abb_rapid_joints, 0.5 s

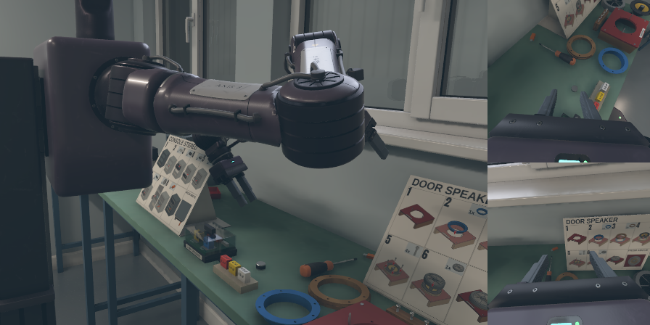R joints 81 70 -62 126 -71 -29 -49, 557 -239 353, 78 8 -62, 10 -99 0, 80. L joints 89 58 -104 126 -40 -12 -89, 444 59 175, 32 -53 -79, -86 -52 0, 44. Torso joints 785. Base. Camera -117 -856 498, 50 84 -20, 86 -51 2
T_ROB_R: MoveAbsJ [80.7,69.9,-61.9,125.8,-70.7,-29.0,-49.5], vmax, fine, tool0;
T_ROB_R: g_MoveTo 80.4;
T_ROB_L: MoveAbsJ [89.0,58.1,-103.7,126.2,-39.7,-12.4,-89.2], vmax, fine, tool0;
T_ROB_L: g_MoveTo 44.5;
Set_torso [785.4];
Set_base [0.0,0.0,0.0];

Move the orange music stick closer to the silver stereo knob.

T_ROB_R: MoveAbsJ [80.9,69.7,-61.8,126.3,-71.3,-29.2,-48.8], vmax, fine, tool0;
T_ROB_R: g_MoveTo 80.1;
T_ROB_L: MoveAbsJ [89.0,58.7,-103.7,126.7,-39.6,-12.5,-89.4], vmax, fine, tool0;
Set_base [74.5,-80.3,-3.8];
